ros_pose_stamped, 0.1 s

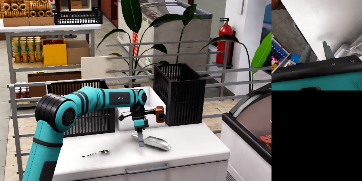R 804 -99 837, -21 -27 -94, 80 50 -32, 38. Camera -586 -835 1756, 81 45 -38, 50 -87 3
pose: {position: {x: 0.8040, y: -0.0985, z: 0.8371}, orientation: {x: -0.470, y: -0.866, z: 0.169, w: 0.027}}
gripper: {position: 0.0380}

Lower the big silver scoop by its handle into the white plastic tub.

pose: {position: {x: 0.8368, y: -0.0859, z: 0.8647}, orientation: {x: -0.539, y: -0.826, z: 0.156, w: 0.051}}
